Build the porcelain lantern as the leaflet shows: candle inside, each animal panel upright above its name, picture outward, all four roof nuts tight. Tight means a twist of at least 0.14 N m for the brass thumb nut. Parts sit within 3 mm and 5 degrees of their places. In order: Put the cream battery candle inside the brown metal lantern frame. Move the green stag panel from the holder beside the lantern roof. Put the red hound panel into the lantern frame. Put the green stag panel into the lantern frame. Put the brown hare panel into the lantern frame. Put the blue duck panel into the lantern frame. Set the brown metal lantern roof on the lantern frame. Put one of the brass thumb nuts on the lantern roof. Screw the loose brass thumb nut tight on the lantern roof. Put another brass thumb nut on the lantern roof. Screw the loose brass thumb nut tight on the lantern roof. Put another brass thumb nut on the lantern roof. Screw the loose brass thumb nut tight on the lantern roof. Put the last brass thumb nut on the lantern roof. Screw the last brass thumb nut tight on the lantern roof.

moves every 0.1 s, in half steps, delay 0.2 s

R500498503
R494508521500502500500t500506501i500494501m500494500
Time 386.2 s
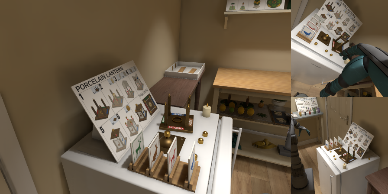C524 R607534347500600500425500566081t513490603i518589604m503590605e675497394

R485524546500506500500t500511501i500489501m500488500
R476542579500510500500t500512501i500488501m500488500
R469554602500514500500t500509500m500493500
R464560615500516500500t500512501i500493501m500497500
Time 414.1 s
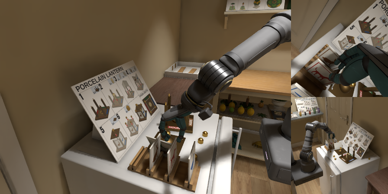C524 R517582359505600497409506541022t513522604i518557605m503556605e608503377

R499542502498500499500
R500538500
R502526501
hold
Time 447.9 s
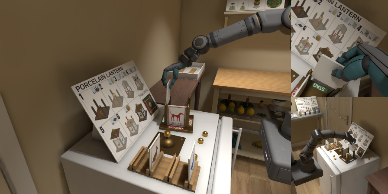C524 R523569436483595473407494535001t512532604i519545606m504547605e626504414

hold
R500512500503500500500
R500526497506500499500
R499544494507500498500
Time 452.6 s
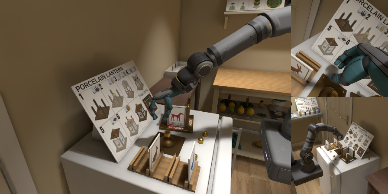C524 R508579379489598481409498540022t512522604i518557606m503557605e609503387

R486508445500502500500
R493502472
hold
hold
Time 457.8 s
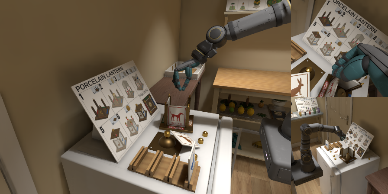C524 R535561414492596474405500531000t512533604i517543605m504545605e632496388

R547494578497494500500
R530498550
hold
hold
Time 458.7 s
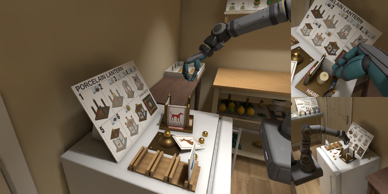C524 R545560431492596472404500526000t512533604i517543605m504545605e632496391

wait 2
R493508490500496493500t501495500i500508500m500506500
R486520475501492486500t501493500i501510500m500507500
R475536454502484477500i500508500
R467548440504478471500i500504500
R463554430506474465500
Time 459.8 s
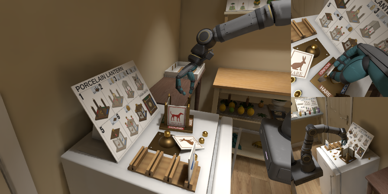C524 R538572415524594478404527508013t513526604i517552605m504552605e621499396

R462558424514468465500
R463558425514468465500
R463558425515468466500
R465560424515470466500
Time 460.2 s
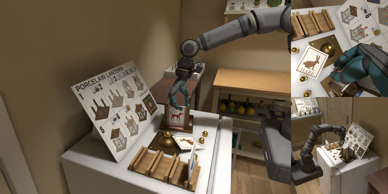C524 R533581403547588491412546493013t513526604i517552605m504552605e607505398

R466564425516468469500
R468574426516468469500
R469580432516470472500
R477578448513476480500
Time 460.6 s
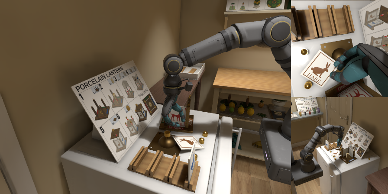C524 R527592390563577509424563483013t513526604i517552605m504552605e592516394

R485566466508484486500
R495542484
hold
hold
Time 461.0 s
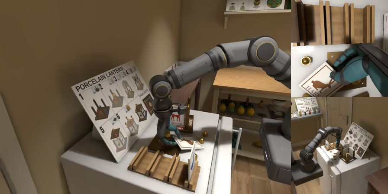C524 R524603383569569521434572479013t513526604i517552605m504552605e583527389

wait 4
R500498503
hold
hold
R502506501
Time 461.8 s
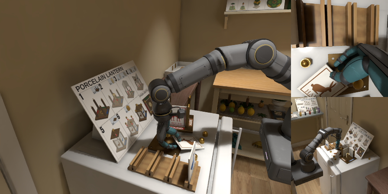C524 R524604383569569521434572479013t513526604i517552605m504552605e583527389

R503512502
R506518505503500500500
R509516504
R514512505
R516508505
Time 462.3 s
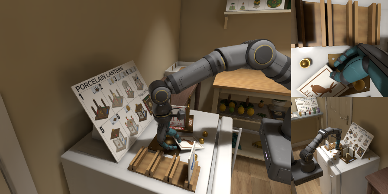C524 R525606384569569522434572480013t513526604i517552605m504552605e582528389

R518504509
R520504507
R518504509
R518502506
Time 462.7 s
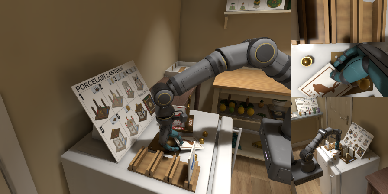C524 R527608384569569522434572480013t513526604i517552605m504552605e584526390

hold
R508500503
hold
hold
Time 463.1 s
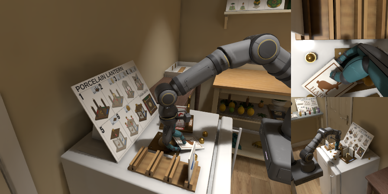C524 R530608385569569522434572480013t513526604i517552605m504552605e585524390

hold
Rm499501500
hold
hold
Rm500501501
hold
Rm500502501
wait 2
R503488502498500503500
R508478503497500508500
R514466505496502512500
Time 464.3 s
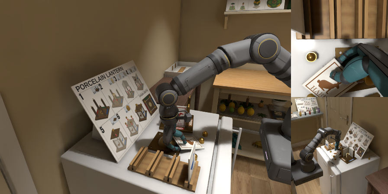C524 R530608385569569522434572480013t513526604i517552605m503552605e585524390

R518462506496502512500m500499500
R521460506495502514500
R522462507495502514500
R526464509495502514500
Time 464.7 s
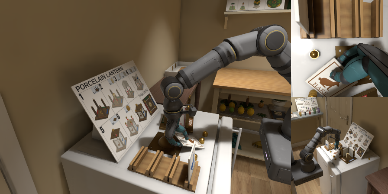C524 R533603386564574520429567479014t513526604i518553605m503553606e591516391

R527466510495502514500
R530470510495502514500
R530472510495502514500
R530476510493502520500
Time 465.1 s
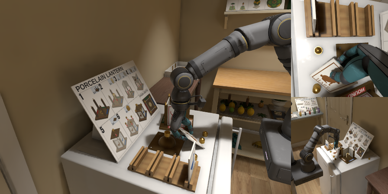C524 R536598387558579517424561478014t513526604i518553605m503553606e597511392

R527480510492502524500
R528484509492500531500
R528486509490500533500
R530488510490500533500
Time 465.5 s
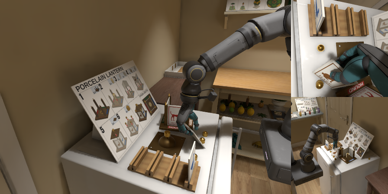C524 R541594388546588513416548476014t513526604i517553605m503553606e609503392

R530492510490500533500
R530494510489500532500
R530496510486502532500
R526500515481502526500
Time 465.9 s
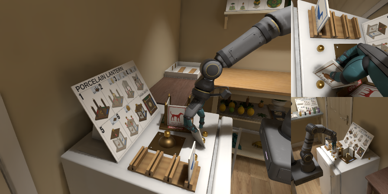C524 R545593389531595508409532474014t513526604i517553605m503553606e619499391

R523502520476504522500
R515506526471502518500
R510508530470502517500
R506508532472502517500
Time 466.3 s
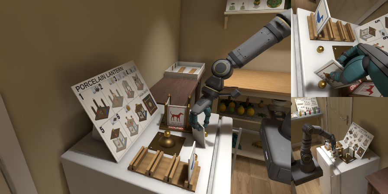C524 R549593392515599495405513473014t513526604i517553605m503553606e627497389

R503508530476502515500
R500506520
hold
R499500504
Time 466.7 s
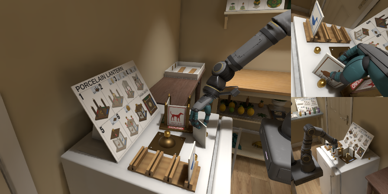C524 R550594396506598481404500473014t513526604i517553605m503552606e626497393

hold
hold
Rt500505500i500496500m500495500
hold
Rt500505500i500496500m500495500
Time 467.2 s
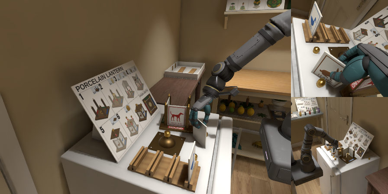C524 R550594396506598480404500473013t513526604i517552605m503552606e626497394

Rt500503500i500496500m500497499
hold
Rt500502500m501498499
Rt500504500m501497499
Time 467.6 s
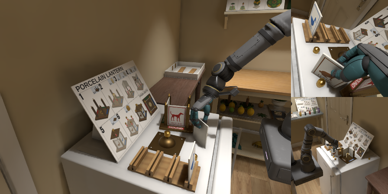C524 R550594396506598480404500473003t513531604i517547606m503547606e626497394

Rt500505499m501496499
Rt500506499i500498499m500496499
Rt500506498i501497499m500495498
Rt500506498i501496499m499495498
Rt499505498
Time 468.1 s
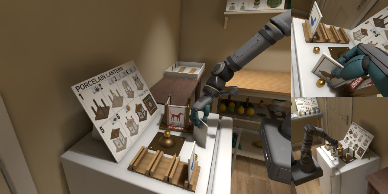C524 R550594396506598480404500473001t513533605i518546605m504546606e626497394

hold
R499498502
R499480502
R499460502
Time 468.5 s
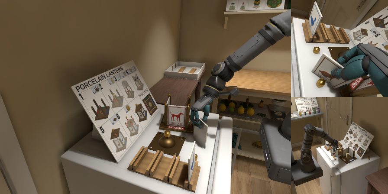C524 R550594396506598480404500473000t512532605i519545605m503545605e626497394

R499434502
R500420503
R500410507499504502500
R499410514497506500500
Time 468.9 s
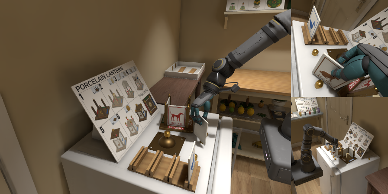C524 R549587396506598480404500473000t512532605i519545605m503545605e630496389

R497410528497512500500
R496414539497516498500
R495422561496526499500
R493432577494534498500
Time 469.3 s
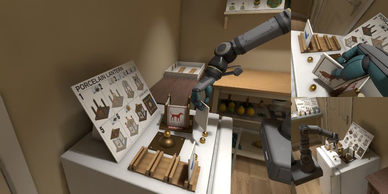C524 R549572399504598479403499477000t512532605i519545605m503545605e636495384

R491452593493540500500
R490468600493542500500
R489482604494544501500
R491490603494544501500
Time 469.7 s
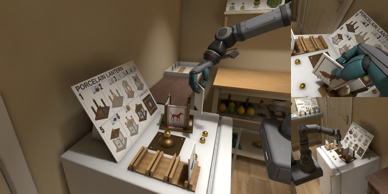C524 R548562409501597476400500493000t512532605i519545605m503545605e636495384

R493494587494540501500
R493496570496532502500
R496496542
R497498520499508502500
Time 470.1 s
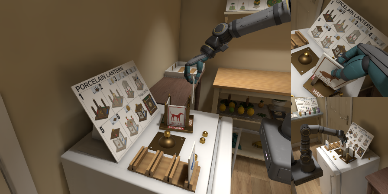C524 R546560426495596472402500518000t512532605i519545605m503544605e633496389

hold
hold
hold
hold
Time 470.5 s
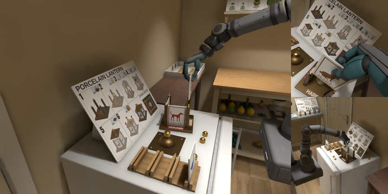C524 R545559431492596472403499526000t512532605i519545605m503544605e632496390

hold
hold
R498498499
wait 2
R499500502
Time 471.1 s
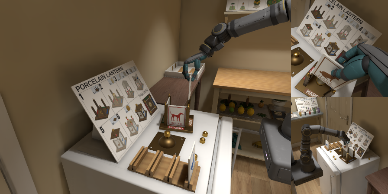C524 R545559431492596472403499526000t512532605i519545605m503544605e632496390

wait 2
R499508502499496502500
R499518502495494504500
R499526502495494504500
R500528503
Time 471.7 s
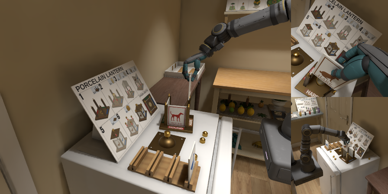C524 R545560431491596472403499526000t512532605i519545605m503544605e632496391

R500522503
R500516503
R499510502
R500506503
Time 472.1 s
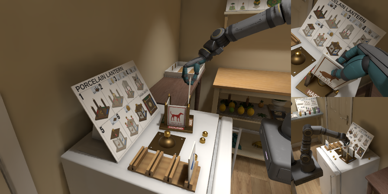C524 R545564431491595469403498523000t512532605i519545605m503544605e631496393

R500504503
R501502506
R501504506
R501504506
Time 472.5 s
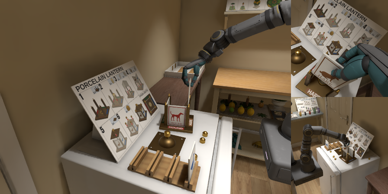C524 R545566431491595469403498523000t512532605i519545605m503544605e630496393

R499508502503500500500
R498510499
R498514493507498498500
R499516492510500497500
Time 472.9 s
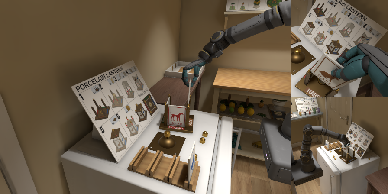C524 R545567432491595470403498523000t512532605i519545605m503545605e630497393

R498512493
hold
hold
R500500500
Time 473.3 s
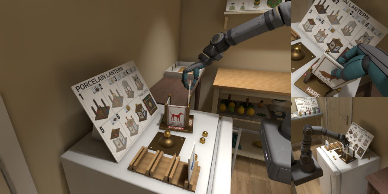C524 R545569430492596474403498523000t512532605i519545605m503545605e630496393

hold
R500502500
R498512499504498498500
R498524496508498499500
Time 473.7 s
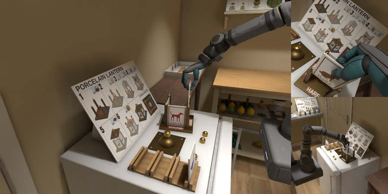C524 R545569430492596474403498523000t512532605i519545605m503545605e630496393

R499542494510498497500
R499554494508500499500
R500566497
R499570502
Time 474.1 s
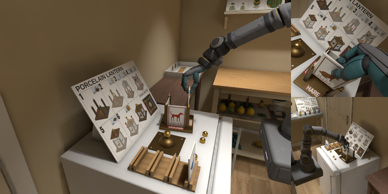C524 R545574429493597478402498522000t512532605i519545605m503545605e630496393

R500570503
R500562503
R500546500
R500530500
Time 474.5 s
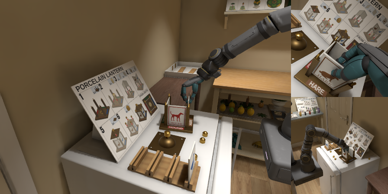C524 R544587429493598480403498522000t512532605i519545605m503544605e626498398

R500516500
hold
hold
hold
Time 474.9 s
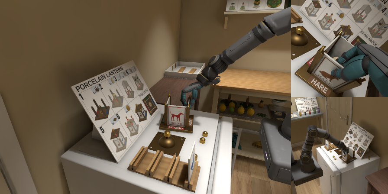C524 R544591429493598480403498522000t512532605i519545605m503544605e624499400

Rt500501500i499500500m500501500
Rt501500500i500499500m500499500
Rt500499500i500501500m500501500
Rt500499500i501502500m500501500
Rt500498500i500503500m500503500
Rt500497500i500503500m500503500
Rt500492500i500508500m500509500
Ri499508500m500509500
